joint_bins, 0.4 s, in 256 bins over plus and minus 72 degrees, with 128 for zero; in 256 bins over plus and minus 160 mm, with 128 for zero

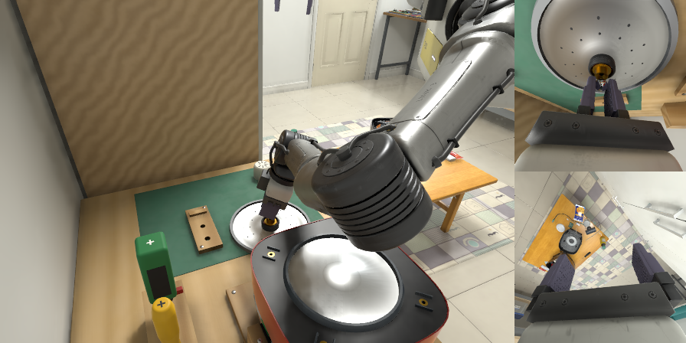R joints 102 65 -84 110 101 -98 133, 472 -339 411, 6 7 -100, 100 6 7, 94. L joints 56 60 -96 123 36 -68 83, 397 269 56, 31 3 -95, -10 100 0, 17. Torso joints 406. Base. Camera 257 856 558, 23 -80 -55, -96 -27 -1

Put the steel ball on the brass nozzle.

128 128 128 128 128 128 128 255 127 127 128 126 127 129 128 82 128 128 128 128
